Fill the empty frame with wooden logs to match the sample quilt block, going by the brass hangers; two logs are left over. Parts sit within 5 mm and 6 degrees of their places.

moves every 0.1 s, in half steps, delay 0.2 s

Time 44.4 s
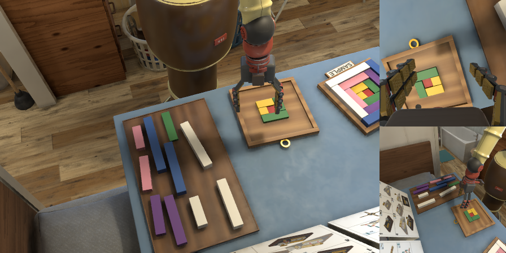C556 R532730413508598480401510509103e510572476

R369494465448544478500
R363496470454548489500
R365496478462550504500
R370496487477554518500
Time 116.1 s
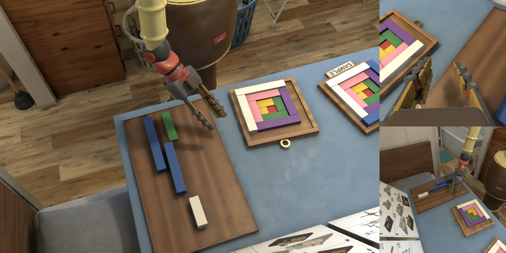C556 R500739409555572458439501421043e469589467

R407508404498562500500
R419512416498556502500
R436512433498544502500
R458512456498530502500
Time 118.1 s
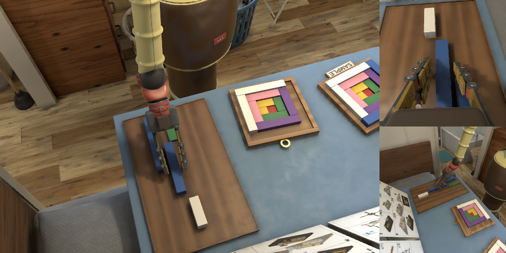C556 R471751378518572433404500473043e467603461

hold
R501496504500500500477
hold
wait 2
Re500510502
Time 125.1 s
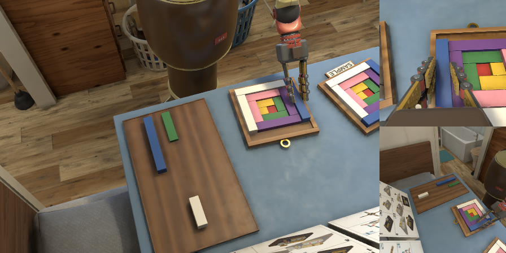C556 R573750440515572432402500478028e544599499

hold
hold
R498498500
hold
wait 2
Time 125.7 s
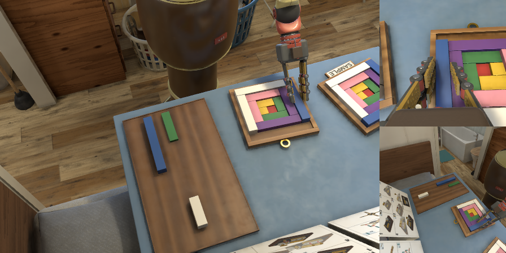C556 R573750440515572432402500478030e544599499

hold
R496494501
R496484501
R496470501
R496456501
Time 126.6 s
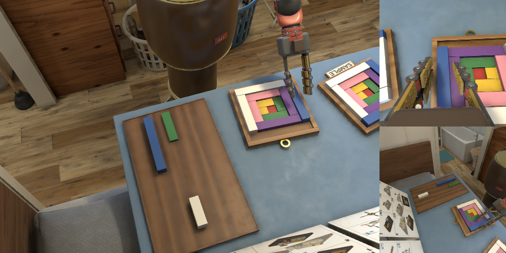C556 R573743440515572432402500478039e541592501

R500498498
hold
hold
hold
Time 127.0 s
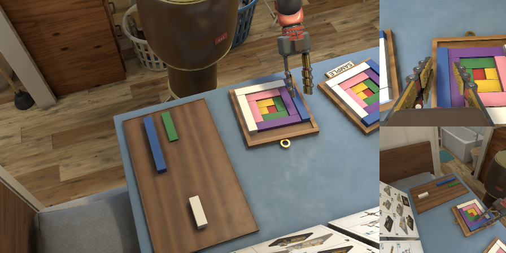C556 R573742439515572432402500478039e541591501

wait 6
R494494499500502500504
R484474490500502502500
R470454477499502504500
R446454456499500504500
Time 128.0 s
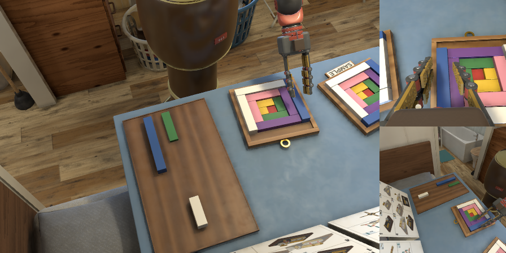C556 R573742439514572432402499479039e541591501

R420468442499500504500
R397482430
R382492424500498500500
R373496428501496496500
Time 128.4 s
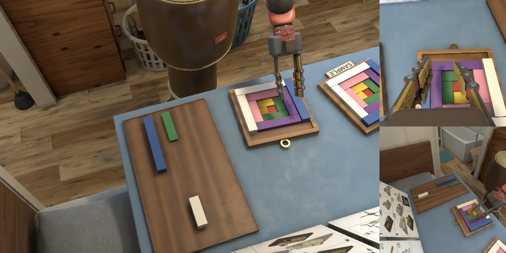C556 R560734429512572432402496479043e531584498

R368496437501496494500
R363496445502498498500
R361498454507498503500
R360498460518500511500
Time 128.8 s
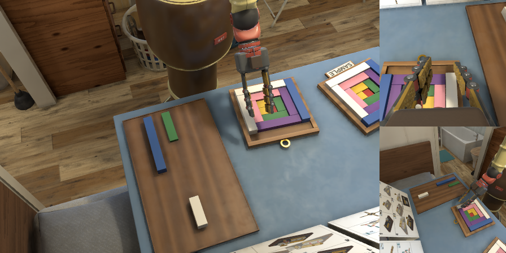C556 R534734415517573433403500476043e512583489

R357498467532502519500
R356498475542504523500
R362498486549504524500
R404496496537502516500
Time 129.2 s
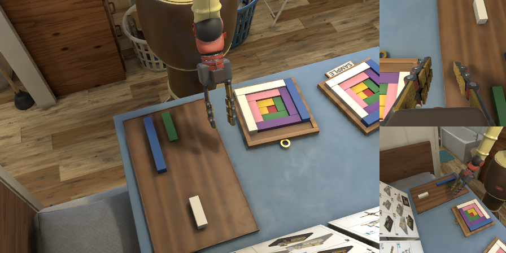C556 R504734407510584446403496475043e494580484

R447496501521500507500
R468498501512500502500
R472496503510500500500
R470496505510500500500
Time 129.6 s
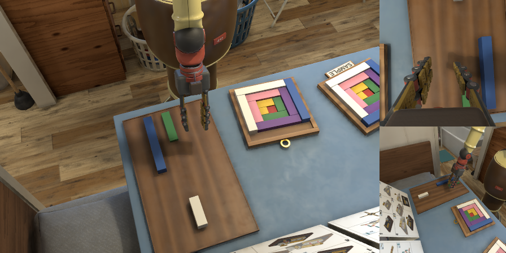C556 R488735405501594466404492475043e486575474

R468498503511500502500
R472500503509500503500
R480502503508500501500
R480500503510500498500
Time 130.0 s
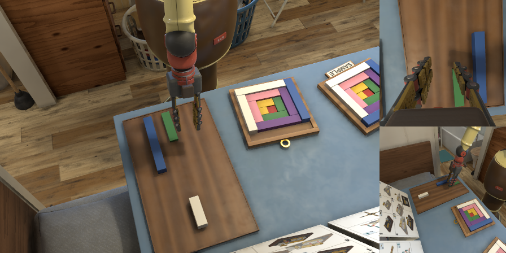C556 R481734405499597474404492474043e483575472

R476498504510500500500
R474498504509500503500
R468500505511500502500
R433512511520498501500
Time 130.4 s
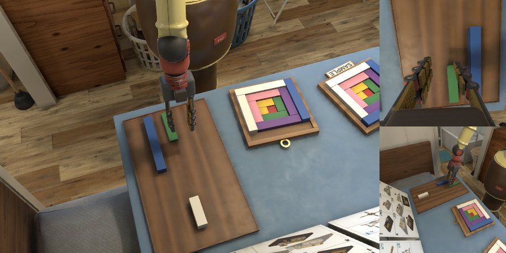C556 R477735405500598480404495474043e480576470

R395522515528498499500
R393530518524498498500
R416534518514498500500
R452532516
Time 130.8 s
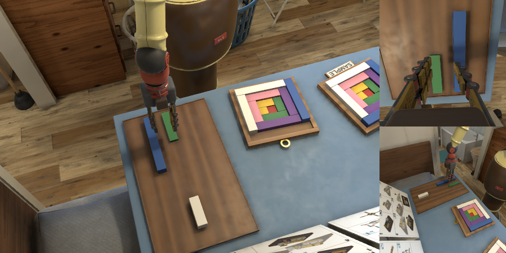C556 R461739407500600496404499472043e473579465

R480526511
R497518507
R500512502
hold
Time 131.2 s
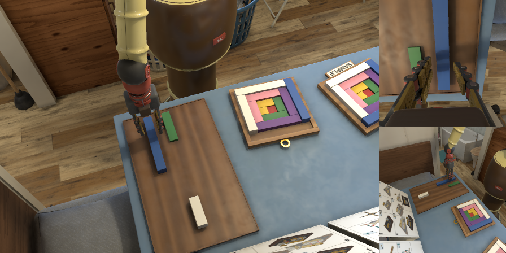C556 R452746409500600500404500471043e465586461

R498500502
hold
hold
hold
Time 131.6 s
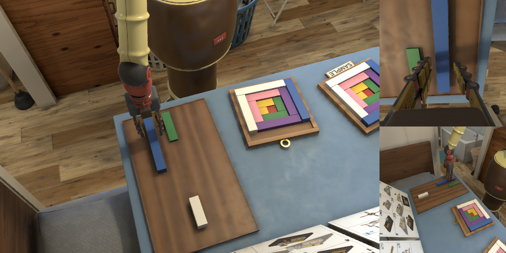C556 R451747409500600500404500471043e465587460

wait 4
R501496504
R503496506
hold
hold
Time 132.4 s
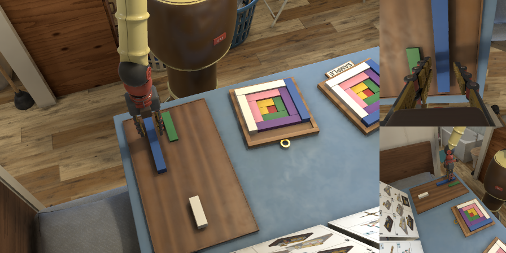C556 R451747409500600500404500471043e465587460

hold
R500502502
R500510502
R500514502
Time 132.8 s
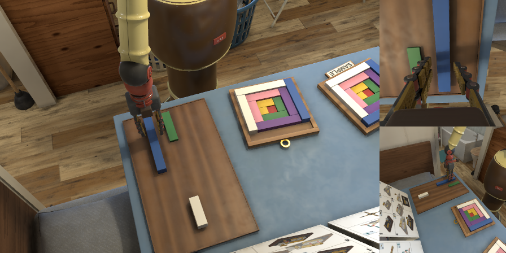C556 R452747410500600500404500471043e465587460

R498514502
R498510502
R500506502
R500502502
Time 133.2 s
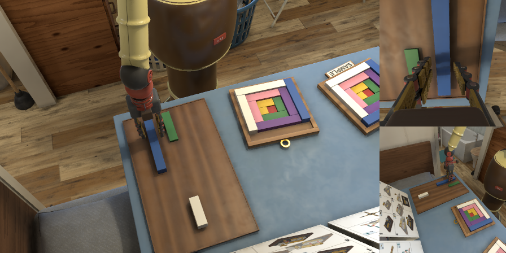C556 R452751409500600500404500471043e464589458

hold
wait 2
R501496504500500500477
hold
hold
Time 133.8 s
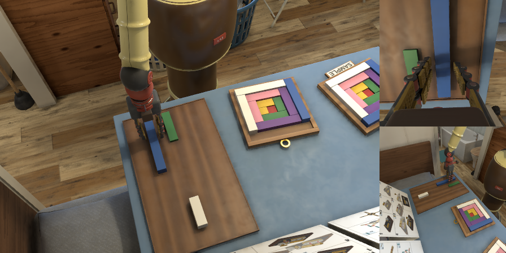C556 R452752409500600500404500471043e464590458

hold
hold
hold
hold
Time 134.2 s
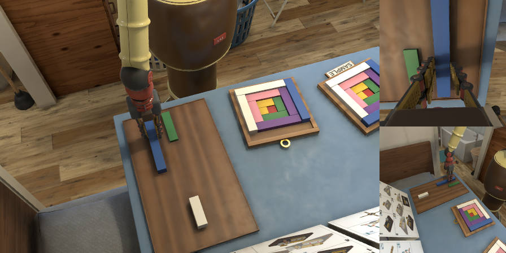C556 R452752409500600500404500471029e464590458

hold
R500492502
R500484502
R500470502
R501456504
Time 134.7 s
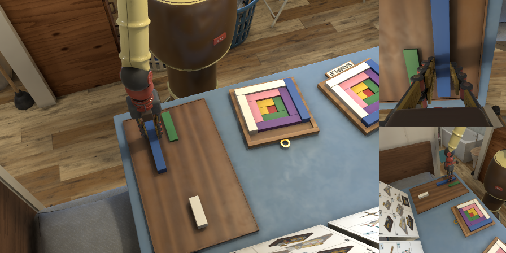C556 R452752409500600500404500471028e464590458

R505446503
R509446503500498500500
R525452494500488500500
R553464489500476500500
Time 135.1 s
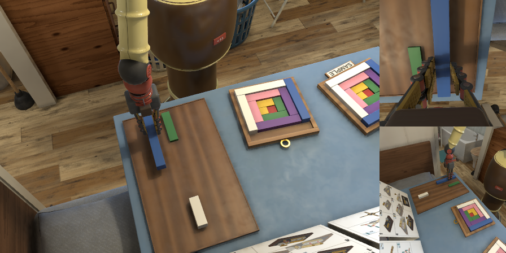C556 R452746409500600500404500471028e465585462

R587478484500462500500
R619488483500450500500
R639494483500440498500
R652496485500434498500
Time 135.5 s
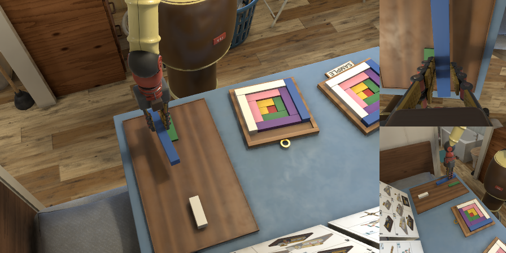C556 R462737407499600500410499456028e472580464

R655496493500432498500
R656496499500432498500
R657498505499432496500
R657500509501432496500
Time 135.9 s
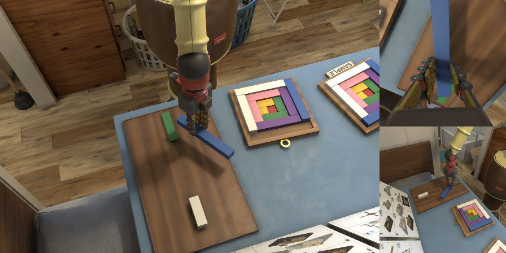C556 R493737404498600500440499420028e490580462

R652502514501434496500
R647506516499436496500
R629508519499444496500
R603510520500454498500
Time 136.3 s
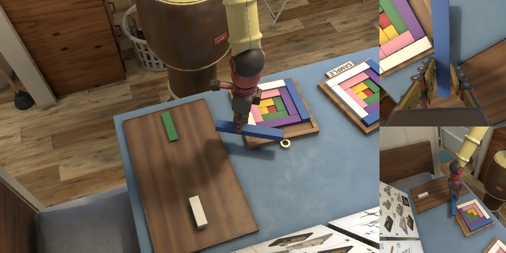C556 R526737405499600501485500401028e508583463

R567510515500468498500
R536510508500482498500
R514506502
R502504502
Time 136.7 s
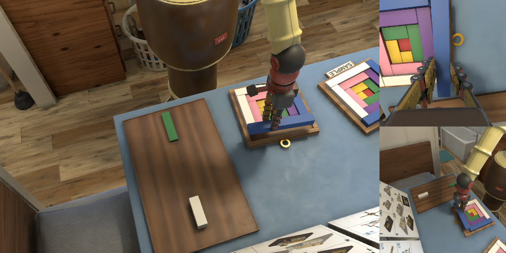C556 R547740408499600500517501401028e521586464

R498502500500500498500
hold
hold
R498496502
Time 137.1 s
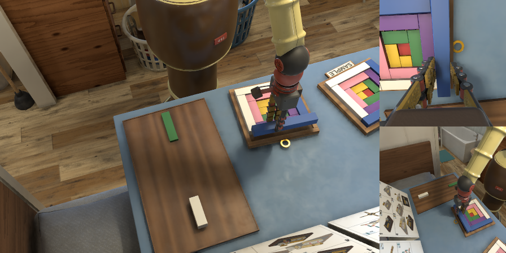C556 R550742408500600500522500402028e522588464

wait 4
R496496501
hold
R498496502
hold
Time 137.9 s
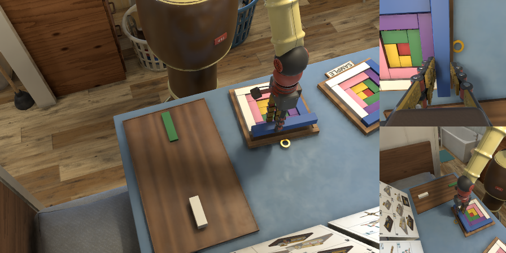C556 R550742408500600500522500402028e522588464

hold
R496504501
R494510501
R494516501
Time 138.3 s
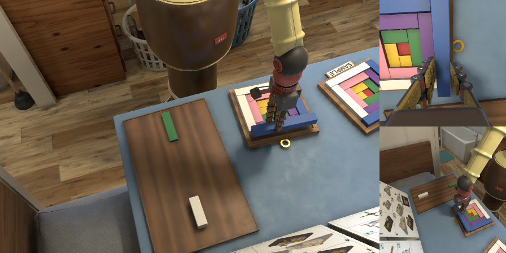C556 R550742408500600500522500402028e522588464

R496518503
R499514506
R499508508498500502500
R499502508499500504500
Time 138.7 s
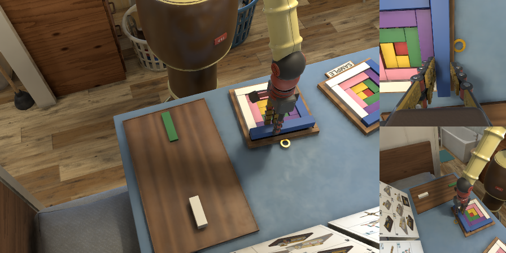C556 R549746408500600500522500402028e522590462

R501502506499500506500
R503502504499500504500
R502502502499500504500
R505500503
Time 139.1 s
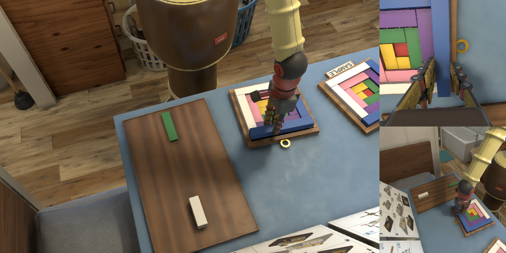C556 R549748409496600499522500402028e524591462

R507498503
R503498504500500498500
R500500502
R500504502501500494500
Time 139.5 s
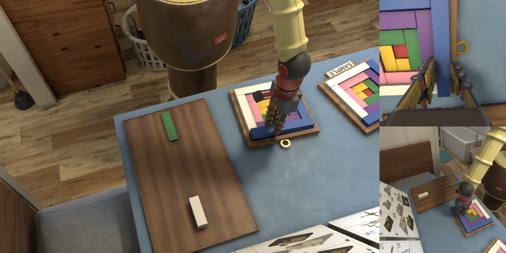C556 R550748409495600499522500402028e525592462

R498506502501500494500
R498506502501500494500
R498504502
R498502502
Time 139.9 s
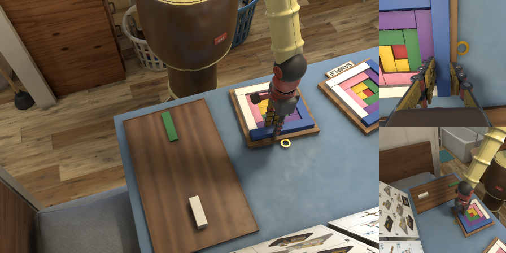C556 R550750409499600500522500402028e524593462

hold
hold
hold
R498496502500500500511
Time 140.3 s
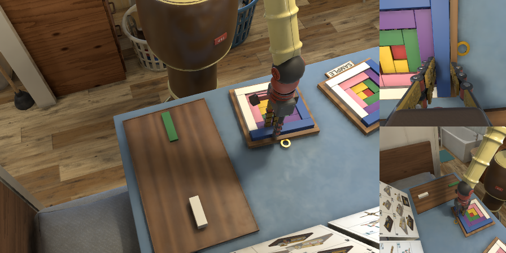C556 R550751409499600500522500402028e524593461

hold
hold
hold
hold
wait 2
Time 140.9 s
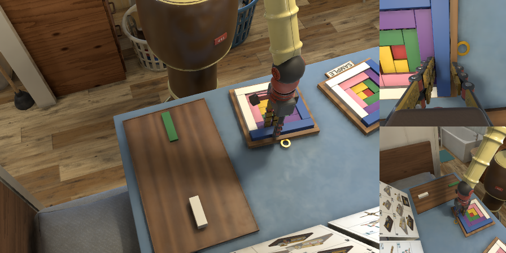C556 R550751409499600500522500402036e524593461

hold
R500494502
R500490502
R498474502
R498454502
R495432509500500498525
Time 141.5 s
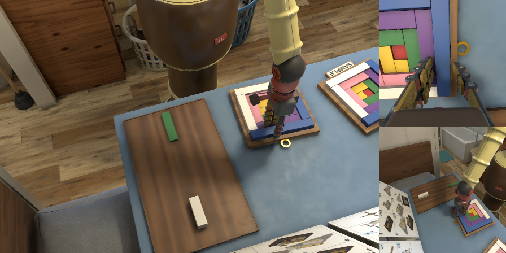C556 R550750409499600500522500402040e524593461

R487416522
R480406538
R476402551
R473412557
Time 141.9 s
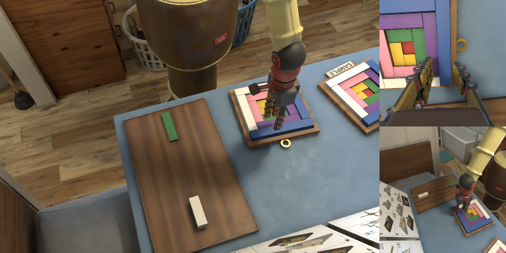C556 R549738411500600500522500402040e520583467

R471426557502500502500
R476446549
R482468535
R487486522
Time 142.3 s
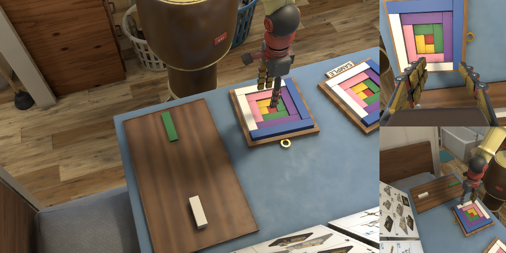C556 R543720422500600499522499402065e514568481

hold
hold
hold
hold
